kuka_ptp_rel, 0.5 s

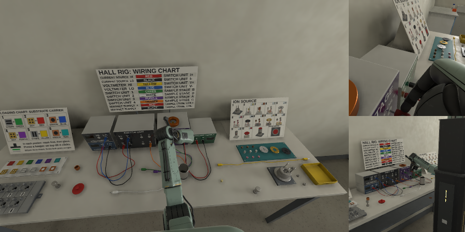R joints -96 26 88 -38 -88 96, 139 667 126, -2 48 -88, 100 3 -1, 1, tips 22 42 148, 22 69 150, 8 54 76, -13 52 67. Torso joints 703. Base. Head 86 42. Camera 35 84 840, 5 74 -67, 100 -7 0

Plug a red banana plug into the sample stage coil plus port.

PTP_REL {A1 0.59, A2 1.27, A3 -1.88, A4 1.25, A5 1.40, A6 -2.22}
GRIP(0.0)
SET_thumb({thumb_x 1.8, thumb_y 12.8, thumb_z -6.0})
SET_index({index_x 3.0, index_y -13.1, index_z -6.4})
SET_middle({middle_x 0.1, middle_y 0.1, middle_z -0.3})
